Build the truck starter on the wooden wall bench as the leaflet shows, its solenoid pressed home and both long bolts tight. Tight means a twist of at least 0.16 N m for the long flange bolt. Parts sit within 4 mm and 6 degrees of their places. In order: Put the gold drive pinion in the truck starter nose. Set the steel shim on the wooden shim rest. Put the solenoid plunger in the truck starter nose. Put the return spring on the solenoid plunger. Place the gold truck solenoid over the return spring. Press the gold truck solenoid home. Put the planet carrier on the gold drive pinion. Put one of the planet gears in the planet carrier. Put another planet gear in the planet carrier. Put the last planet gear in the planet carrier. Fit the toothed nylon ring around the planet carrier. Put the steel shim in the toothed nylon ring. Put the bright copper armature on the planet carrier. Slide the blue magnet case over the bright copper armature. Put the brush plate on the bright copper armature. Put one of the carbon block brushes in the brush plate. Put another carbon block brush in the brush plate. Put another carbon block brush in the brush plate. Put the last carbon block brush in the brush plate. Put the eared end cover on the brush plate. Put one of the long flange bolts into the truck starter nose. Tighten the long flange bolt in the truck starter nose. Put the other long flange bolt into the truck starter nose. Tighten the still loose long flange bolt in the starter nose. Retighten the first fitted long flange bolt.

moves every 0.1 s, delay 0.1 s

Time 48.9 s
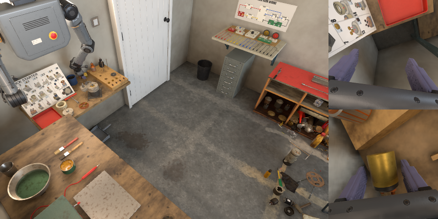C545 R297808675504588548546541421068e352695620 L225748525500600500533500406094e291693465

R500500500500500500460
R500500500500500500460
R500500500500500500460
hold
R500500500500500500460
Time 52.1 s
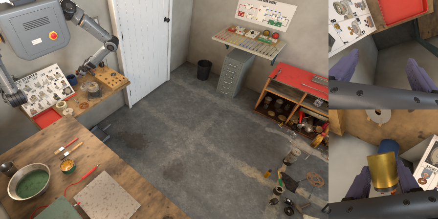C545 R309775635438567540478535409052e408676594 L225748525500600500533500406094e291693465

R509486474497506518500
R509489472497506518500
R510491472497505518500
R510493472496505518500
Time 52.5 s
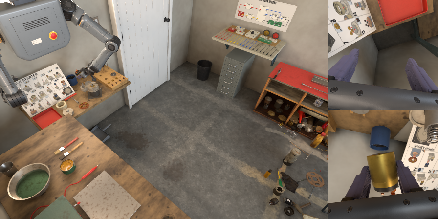C545 R313769623425550543463522410052e411673583 L225748525500600500533500406094e291693465

R510496472496505517500
R510499474497505516500
R509500477498505514500
R506499483499503510500
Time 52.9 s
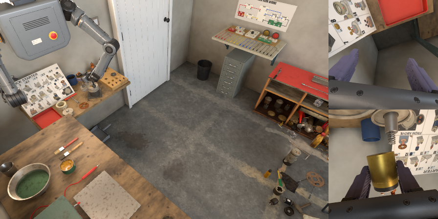C545 R318768612419535546453508412052e409674575 L225748525500600500533500406094e291693465

R503499489499502507500
R502499495499501504500
R501499497500500503500
hold
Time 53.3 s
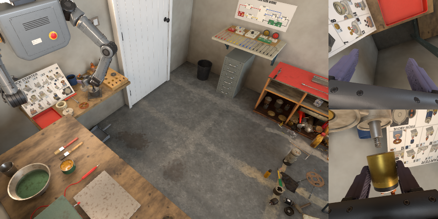C545 R320768606417527549450500414052e406675569 L225748525500600500533500406094e291693465

hold
hold
hold
R501509501499501500500
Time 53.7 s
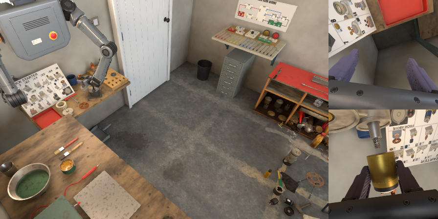C545 R320768606416526549450500414052e406675569 L225748525500600500533500406094e291693465

R501519501499501499500
R500517501
R500510501
R501511500
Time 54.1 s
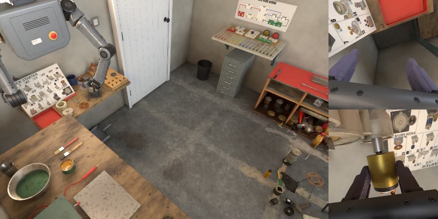C545 R320775607417527549449500414052e402679569 L225748525500600500533500406094e291693465

R500513500
R499511500
R500508500
R501504500
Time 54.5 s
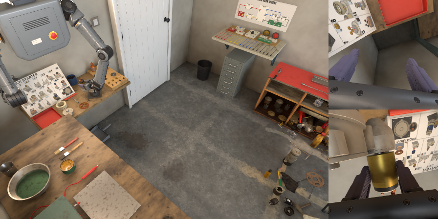C545 R320781606417527549449500414052e398683569 L225748525500600500533500406094e291693465

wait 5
R500500500500500500510
R500500500500500500508
hold
hold
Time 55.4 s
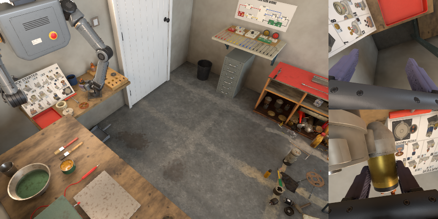C545 R320781606417528549449500414052e397683569 L225748525500600500533500406094e291693465

hold
R500500500
hold
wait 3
R511496493
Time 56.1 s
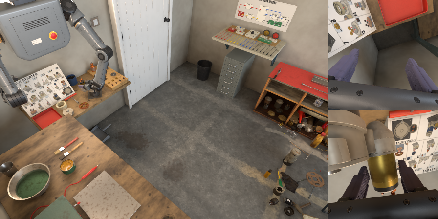C545 R320781607417527549449500414060e397683569 L225748525500600500533500406094e291693465

R522492487
R523485487
R514478492
R505471500496503498500
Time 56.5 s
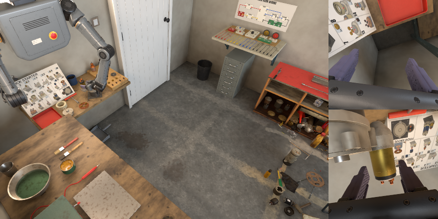C545 R327777602417528549449500414060e402678567 L225748525500600500533500406094e291693465

R498467506492506496500
R494474509489508494500
R492485511487510493500
R492491512487510493500
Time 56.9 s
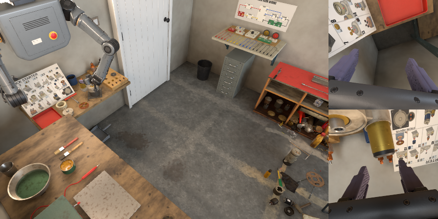C545 R326764605425540552441493420060e413665564 L225748525500600500533500406094e291693465

R493493512487510493500
R493494512486511492500
R492494511486511492500
R493494510487510493500
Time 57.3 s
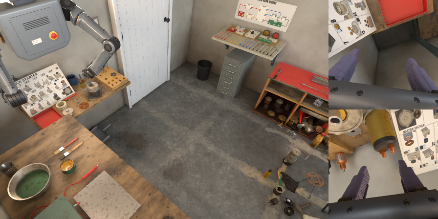C545 R324761610437557553429486431060e414663562 L225748525500600500533500406094e291693465

R494494510487510492500
R493494510486510492500
R493493510486510492500
R494493510486510492500
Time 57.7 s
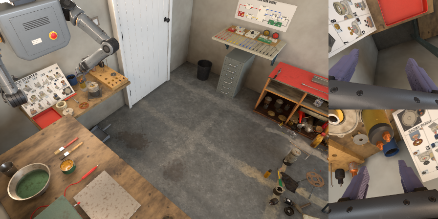C545 R320758614455576547416482449060e411665559 L225748525500600500533500406094e291693465

R493493509486511492500
R493493510486511492500
R493493509486510492500
R493493509486510492500
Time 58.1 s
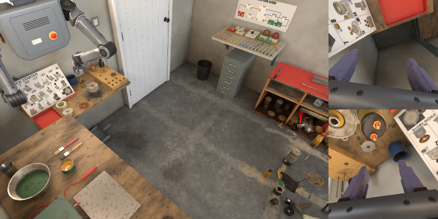C545 R317755619472589535407483467060e404673559 L225748525500600500533500406094e291693465

R493493509486510492500
R493492508487510492500
R493492508487511492500
R493492509486510492500
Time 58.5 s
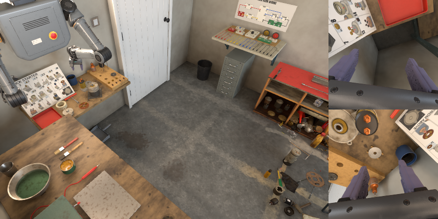C545 R314751622487597519402490485060e392684562 L225748525500600500533500406094e291693465

R493492507486509493500
R495493505489508494500
R497495504493506495500e482511511
R498498503496503497500e489506505
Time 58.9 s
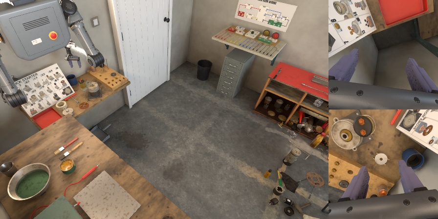C545 R311748626498600502400498499060e379692565 L225748525500600500533500406094e291693465

R499500500
hold
hold
B499499500
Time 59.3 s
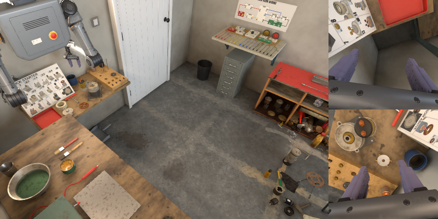C545 R311748626500600500400500501060e378693566 L225748525500600500533500406094e291693465

B497495500
B493486500
B488476500
B484466500
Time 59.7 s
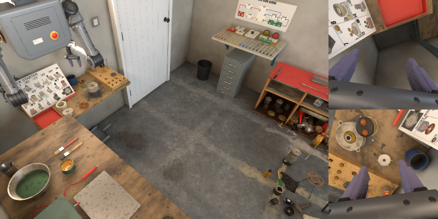C545 R314748627500600500400500501060e384693568 L228748526500600500533500406094e297693467

B480458500
B476451500
B473446500
B472443500
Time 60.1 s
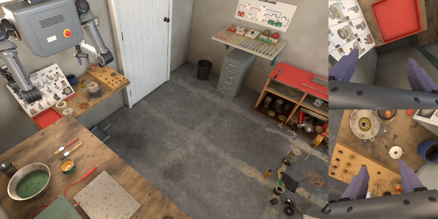C545 R334748636500600500400500501060e405693578 L248748535500600500533500406094e318693477

B472442500
B472442499
B472444499
B474447500
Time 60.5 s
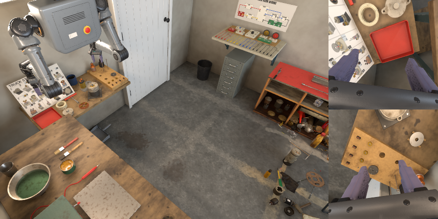C545 R361748648500600500400500501060e431693589 L275748547500600500533500406094e344693488

B477453500
B480460500
B484468500
B488476500
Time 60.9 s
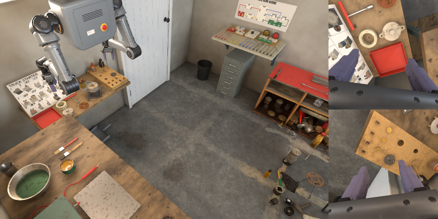C545 R380748656500600500400500501060e447693595 L294748555500600500533500406094e359693495

B493486500
hold
L498499499
hold
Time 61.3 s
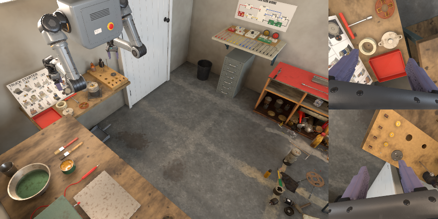C545 R387748659500600500400500501060e454693598 L301748558500600500533500406094e366693498

hold
hold
hold
L506505515500504500474
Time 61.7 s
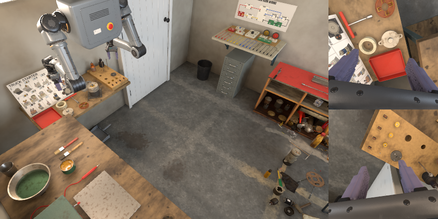C545 R387748659500600500400500501060e454693598 L301748558500600500533500406094e366693498

L513511531500509500500
L517514540500512500500
L518514543500513500500
L519515545500513500500
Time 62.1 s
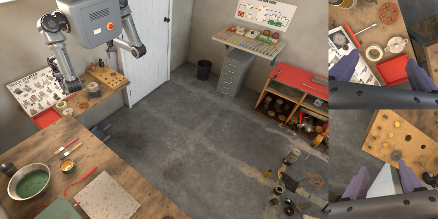C545 R387748659500600500400500501060e454693598 L306753571500600499520500402087e356696499

L519515546501514500500
L519515546501514499500
L520514545501513499500
L517512540501511500500
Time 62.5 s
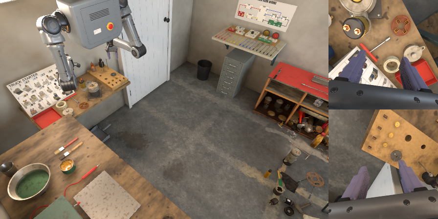C545 R387748659500600500400500501060e454693598 L315760591500600499499499400068e348700510

L513511532500509500500
L509507522500507500500
L506504514501505500500
L504503508
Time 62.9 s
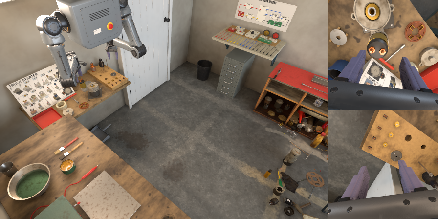C545 R387748659500600500400500501060e454693598 L320764604499600500486500401068e345701519

L503502505500501499500
hold
L500500500500500500500
hold
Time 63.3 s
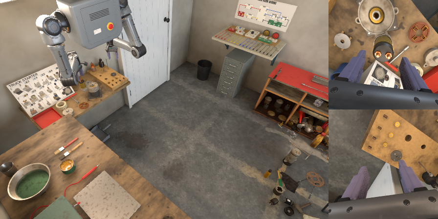C545 R387748659500600500400500501060e454693598 L321764606500600500484500401068e345701520

hold
L499509500
L498518500
L500522500
